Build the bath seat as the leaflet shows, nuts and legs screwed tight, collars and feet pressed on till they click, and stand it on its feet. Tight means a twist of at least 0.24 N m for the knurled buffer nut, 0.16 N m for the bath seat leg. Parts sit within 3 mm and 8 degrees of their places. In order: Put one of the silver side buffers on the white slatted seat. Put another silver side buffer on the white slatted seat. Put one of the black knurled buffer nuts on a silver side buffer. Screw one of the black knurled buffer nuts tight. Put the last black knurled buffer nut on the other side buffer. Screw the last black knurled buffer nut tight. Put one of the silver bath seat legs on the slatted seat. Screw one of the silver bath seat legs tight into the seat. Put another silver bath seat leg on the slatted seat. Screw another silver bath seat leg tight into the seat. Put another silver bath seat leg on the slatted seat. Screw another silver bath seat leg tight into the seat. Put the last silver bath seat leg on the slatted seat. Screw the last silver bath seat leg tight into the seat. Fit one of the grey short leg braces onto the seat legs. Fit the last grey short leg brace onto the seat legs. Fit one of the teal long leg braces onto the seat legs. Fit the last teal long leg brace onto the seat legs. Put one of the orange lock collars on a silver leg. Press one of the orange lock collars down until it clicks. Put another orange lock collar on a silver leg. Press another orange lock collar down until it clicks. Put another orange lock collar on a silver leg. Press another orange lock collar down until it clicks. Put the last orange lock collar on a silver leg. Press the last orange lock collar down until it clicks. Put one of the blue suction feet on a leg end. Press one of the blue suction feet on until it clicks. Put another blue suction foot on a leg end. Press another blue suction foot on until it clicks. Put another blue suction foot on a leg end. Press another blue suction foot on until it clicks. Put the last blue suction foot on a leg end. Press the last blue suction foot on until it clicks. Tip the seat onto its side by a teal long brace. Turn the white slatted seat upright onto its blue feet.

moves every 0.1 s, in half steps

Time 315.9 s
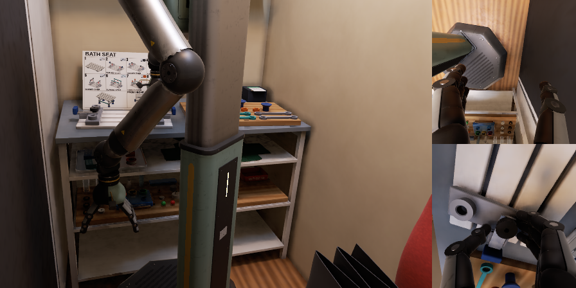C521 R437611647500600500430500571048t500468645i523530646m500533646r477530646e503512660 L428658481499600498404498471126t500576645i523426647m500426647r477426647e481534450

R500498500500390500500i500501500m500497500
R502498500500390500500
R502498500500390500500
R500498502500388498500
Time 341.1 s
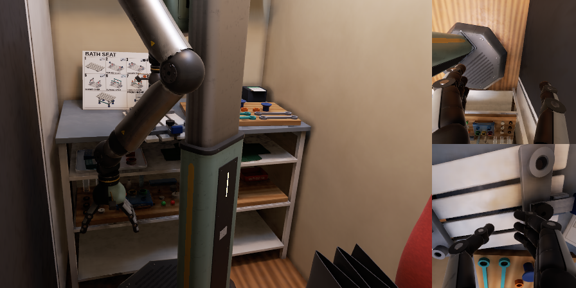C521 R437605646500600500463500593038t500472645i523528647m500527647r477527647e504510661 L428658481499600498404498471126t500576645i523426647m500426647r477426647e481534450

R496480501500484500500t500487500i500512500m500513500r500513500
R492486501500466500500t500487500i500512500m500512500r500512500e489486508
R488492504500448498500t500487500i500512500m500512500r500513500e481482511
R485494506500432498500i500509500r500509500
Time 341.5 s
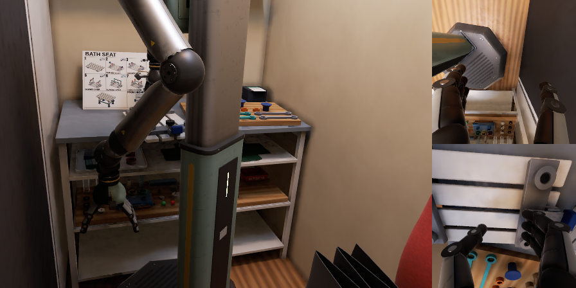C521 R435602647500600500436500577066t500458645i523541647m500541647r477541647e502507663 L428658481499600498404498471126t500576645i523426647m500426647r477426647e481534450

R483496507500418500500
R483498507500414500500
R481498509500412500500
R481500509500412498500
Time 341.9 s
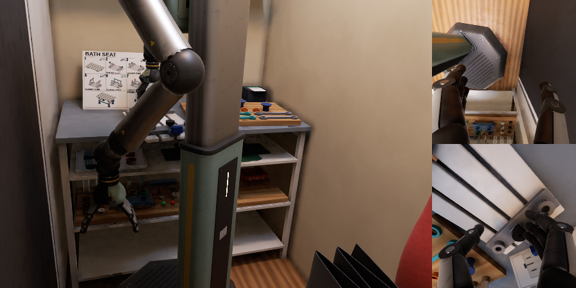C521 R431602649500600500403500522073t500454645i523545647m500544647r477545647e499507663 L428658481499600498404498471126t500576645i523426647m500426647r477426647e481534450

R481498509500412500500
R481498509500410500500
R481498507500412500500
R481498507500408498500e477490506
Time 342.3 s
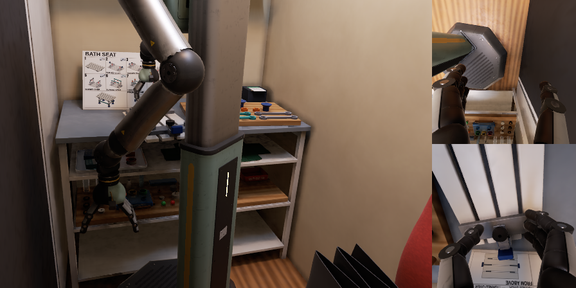C521 R427602651500600500410500456073t500454645i523545647m500544647r477545647e495506664 L428658481499600498404498471126t500576645i523426647m500426647r477426647e481534450

R481498509500408498500
R481498509500412500500
R483500507498410500500
R483498509500412500500
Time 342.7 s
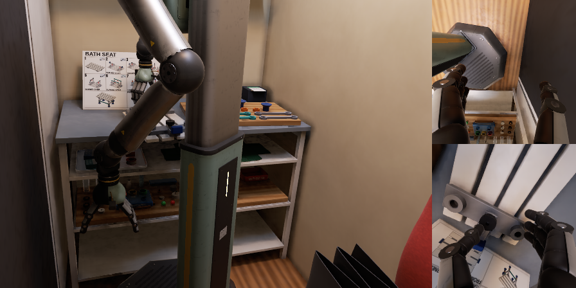C521 R422603654500600500458500409073t500454645i523545647m500544647r477545647e490504664 L428658481499600498404498471126t500576645i523426647m500426647r477426647e481534450

R481498509500412500500
R481498509500410498500
R483498507500416500500
R485498506500426500500
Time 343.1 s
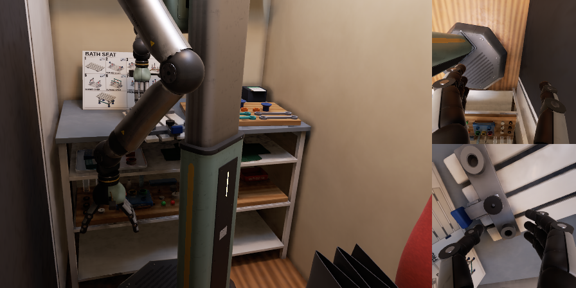C521 R418603656500600500522500402073t500454645i523545647m500544647r477545647e485503665 L427658481499600498404498471126t500576645i523426647m500426647r477426647e481534450

R489498506500444500500
R494498501500462500500
R498498498500480500500
hold
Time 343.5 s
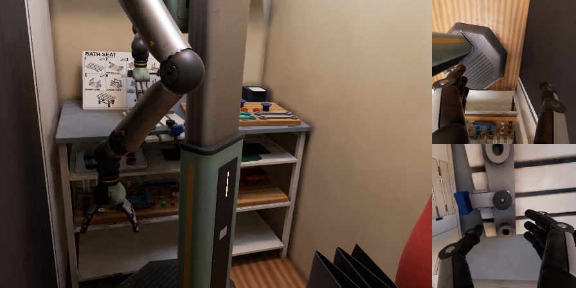C521 R417603657500600500545500411073t500454645i523545647m500544647r477545647e483502665 L428658481499600498404498471126t500576645i523426647m500426647r477426647e481534450

R500498498
hold
R500502498
R501520496
R501540496e491512493
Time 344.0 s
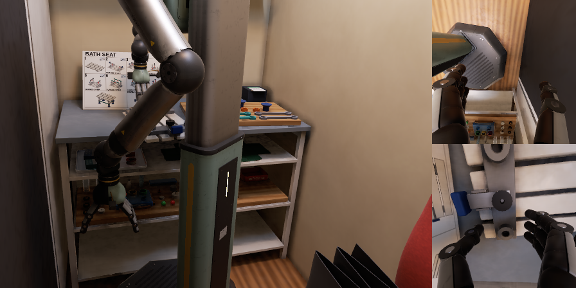C521 R417606656500600500545499410073t500454645i523545647m500544647r477545647e483503664 L428658481499600498404498471126t500576645i523426647m500426647r477426647e481534450

R501550496502498502500
R499550496
R501542494
R500526498
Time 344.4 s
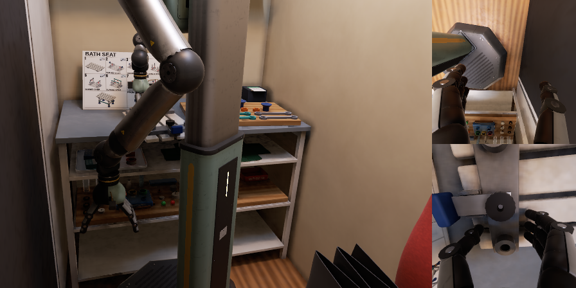C521 R417616656500600500545500411073t500454645i523545647m500544647r477545647e481507662 L427658481499600498404498471126t500576645i523426647m500426647r477426647e481534450

R502514498
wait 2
Rt500503500i500496500m500497500r500497500
Rt500505500i500495500m500495500r500495500
hold
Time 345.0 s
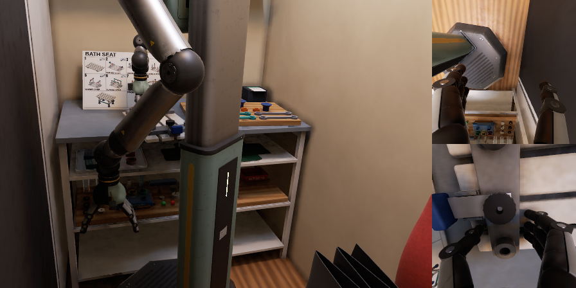C521 R417617656500600500545500411070t500455645i523542647m500543647r477544647e480508662 L428658481499600498404498471126t500576645i523426647m500426647r477426647e481534450

Rt500505500i500495500m500495500r500495500
Rt500505500i500495500m500495500r500495500
Rt500505500i500495500m500495500r500495500
Rt500505500i500495500m500495500r500495500
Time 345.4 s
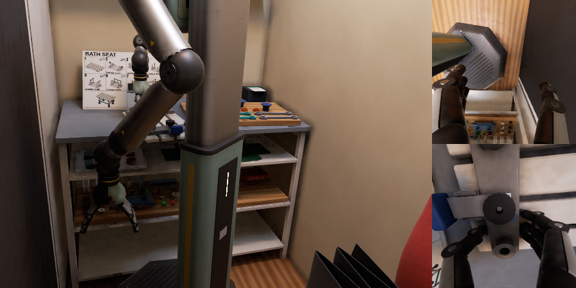C521 R417617656500600500545500411061t500461645i523537647m500539647r477539647e480508662 L428658481499600498404498471126t500576645i523426647m500426647r477426647e481534450

Rt500505500i500495500m500495500r500495500
Rt500505500i500495500m500495500r500495500
Rt500500499i500495500m500495500r500495500
Rt500499500i500500499m500495500r500495500
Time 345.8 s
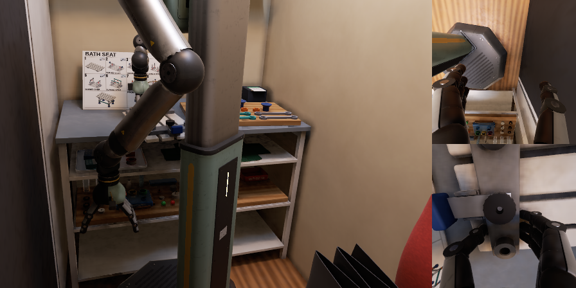C521 R417617656500600500545500411054t500462645i523533647m500534647r477534647e480508662 L428658481499600498404498471126t500576645i523426647m500426647r477426647e481534450

Rm500495500r500495500
Rm500500499r500495500
Rt500507499i500497500m500498500r500498500
Rt500519496i500491499m500492499r500493499
Rt500529492i500485498m500486497r500487497
Rt500530491i500484497m500484497r500484497
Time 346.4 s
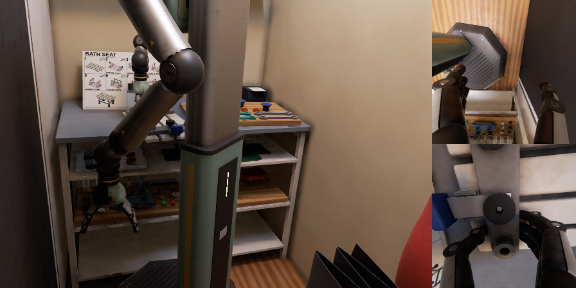C521 R417617656500600500545500411051t500464645i523533646m500533647r477533646e480508662 L428658481499600498404498471126t500576645i523426647m500426647r477426647e481534450

Ri500483496m500483496r500483496
Rt500529491
hold
Ri500483497
R500498498500502500500
R500498498500506500500
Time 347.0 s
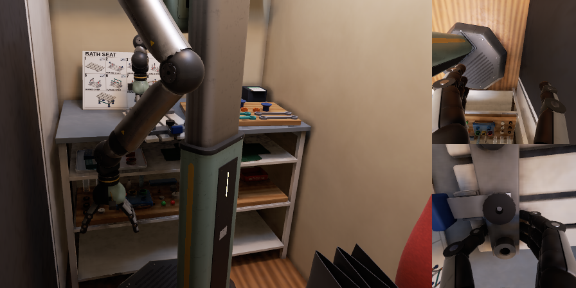C521 R417617656500600500544500410050t500465645i523532646m500532646r477533646e480508662 L428658481499600498404498471126t500576645i523426647m500426647r477426647e481534450

R500498500502510500500
R500498500502514500500
R498498500500518502500
R498498498500522502500
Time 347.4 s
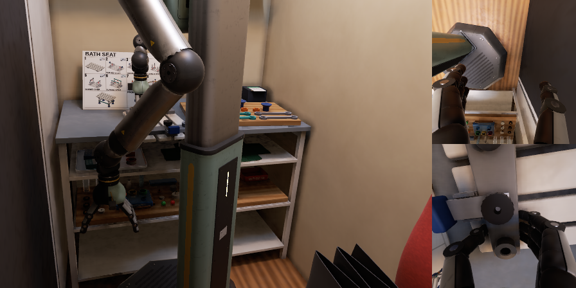C521 R417617656500600500537500407050t500465645i523531646m500532646r477533646e480509662 L428658481499600498404498471126t500576645i523426647m500426647r477426647e481534450

R500498498500526502500
R500498498502528500500
R500498500502530500500
R500500500500530502500
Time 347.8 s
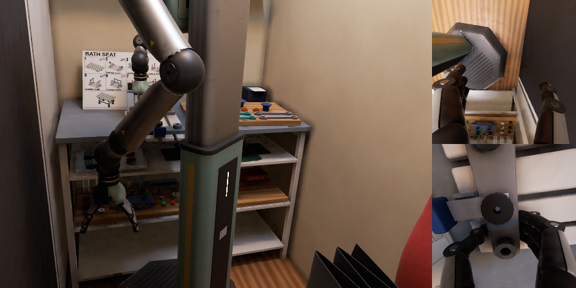C521 R417617657500600500520500402050t500465645i523531646m500532646r477533646e481509661 L428658481499600498404498471126t500576645i523426647m500426647r477426647e481534450

R500500500500530502500
R502498500502528500500
R502498500502528500500
R502500500500530502500
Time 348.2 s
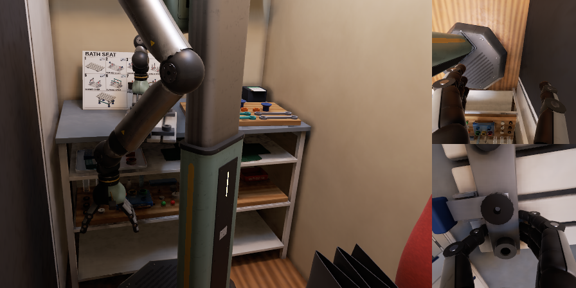C521 R417617657500600500503500400050t500465645i523531646m500532646r477533646e481510661 L428658481499600498404498471126t500576645i523426647m500426647r477426647e481534450

R504500501500530502500
R506498501502528500500
R506498499502528500500
R504500499502528500500
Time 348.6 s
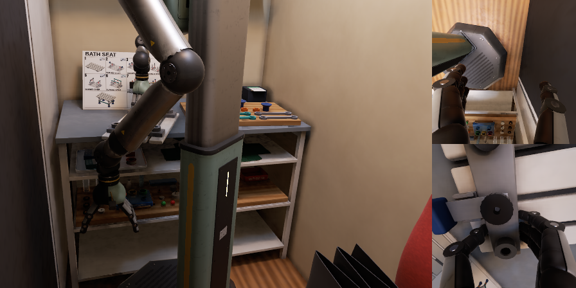C521 R418617658500600500486500401050t500464645i523531646m500532646r477533646e483511661 L428658481499600498404498471126t500576645i523426647m500426647r477426647e481534450

R504498501502530500500
R506498501500530502500
R508500501500530502500
R510498500502528500500
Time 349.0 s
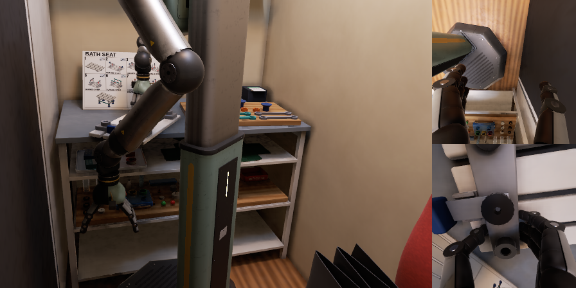C521 R419617658500600500467500406050t500465645i523531646m500532646r477533646e485511661 L427658481499600498404498471126t500576645i523426647m500426647r477426647e481534450

R510498500502526500500
R508500501502526500500
R508500501502526500500
R510500500502526500500
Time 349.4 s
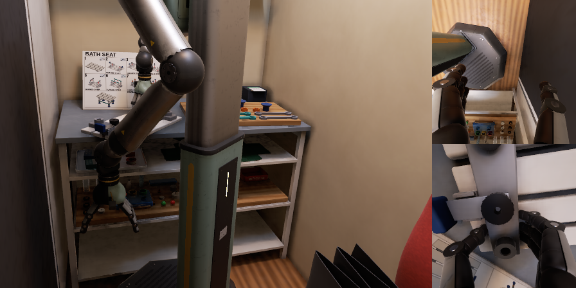C521 R421617659500600500451500413050t500464645i523531646m500532646r477533646e487512661 L428658481499600498404498471126t500576645i523426647m500426647r477426647e481534450

R510500500502528500500
R510500500502528500500
R510500500502526502500
R512500498502526500500
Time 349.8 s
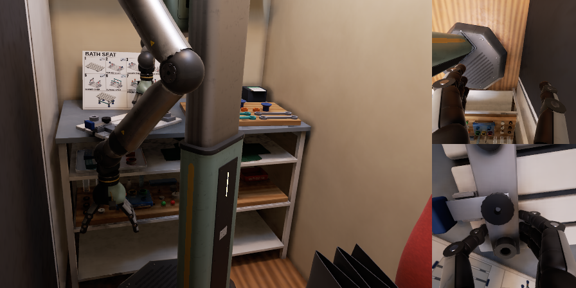C521 R423617659499600500437500422050t500465645i523531646m500532646r477533646e489512661 L428658481499600498404498471126t500576645i523426647m500426647r477426647e481534450

R514498498502528500500
R512500498502528500500
R512500500502526500500
R514500498500526500500e510494502
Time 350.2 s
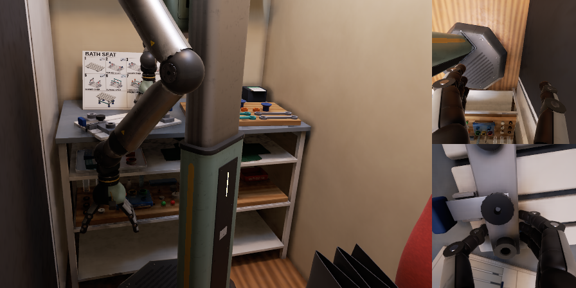C521 R426617659500600500424500435050t500465645i523531646m500532646r477533646e492512661 L428658481499600498404498471126t500576645i523426647m500426647r477426647e481534450

R514500498502526500500
R514498500502528500500
R514500498502528500500
R514500498502526500500
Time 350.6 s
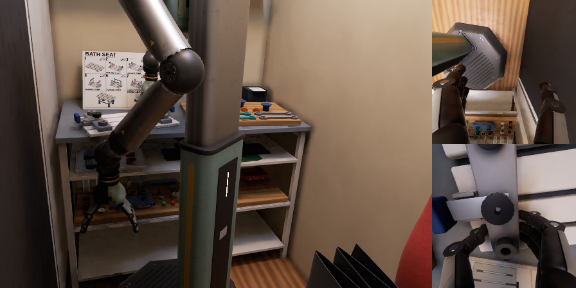C521 R429617659500600500414500449050t500465645i523531646m500532646r477533646e494512661 L428658481499600498404498471126t500576645i523426647m500426647r477426647e481534450

R516500496500526500500
R518500497502526500500
R516500498502526500500
R514500496500522500500
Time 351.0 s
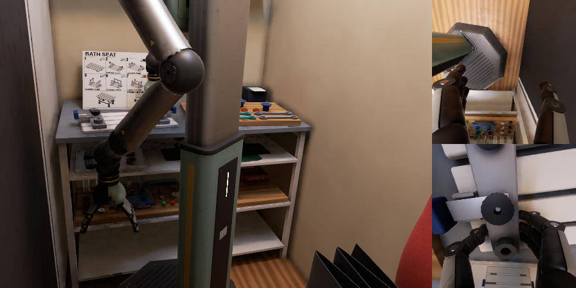C521 R432617659499600500407499464050t500465645i523531646m500532646r477533646e497511661 L428658481499600498404498471126t500576645i523426647m500426647r477426647e481534450

R510500497502518500500
R508500497502514500500
R506500497500510500500
hold
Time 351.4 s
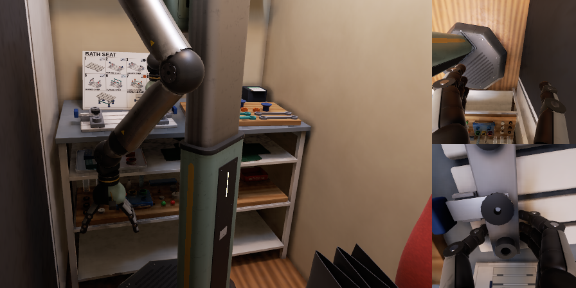C521 R433617659499600500405499470050t500465645i523531646m500532646r477533646e499511661 L428658481499600498404498471126t500576645i523426647m500426647r477426647e481534450

R502500498502506500500
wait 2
Rt500515497i500492498m500492499r500491499
R502498498t500499500i500499500m500499500r500499500
Ri500501500m500501500r500501500
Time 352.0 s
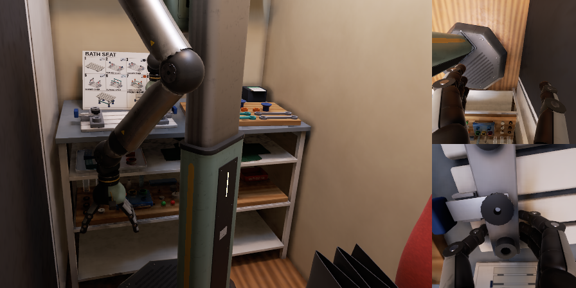C521 R433617659499600500405499470051t500464645i523532646m500533647r477534647e499511661 L428658481499600498404498471126t500576645i523426647m500426647r477426647e481534450

hold
Rt500500499i500501500m500501500r500501500
Rt500499500i500501500m500501500
Rt500496500i500505500m500504500r500504500
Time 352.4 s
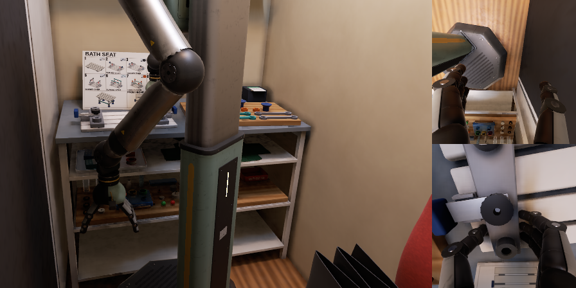C521 R433617659499600500404500472055t500462645i523533646m500535647r477536647e499511661 L428658481499600498404498471126t500576645i523426647m500426647r477426647e481534450

Rt500496500i500505500m500505500
Rt500497500i500505500r500504500
Rt500499500i500504500r500501500
R500498498m500502500
hold
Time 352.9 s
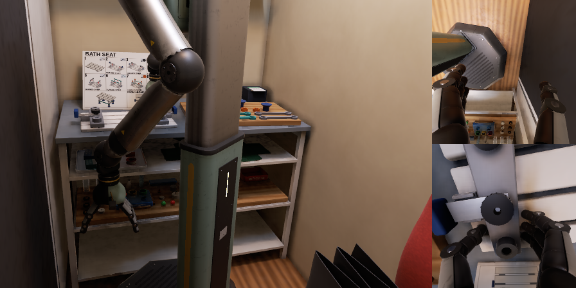C521 R433617659499600500404500472062t500459645i523539646m500539646r477539647e499511661 L428658481499600498404498471126t500576645i523426647m500426647r477426647e481534450

R500484498i500499500
R500462498m500499500
R499442496500494500500i500500501
R501430494500484500500i500501500m500499500
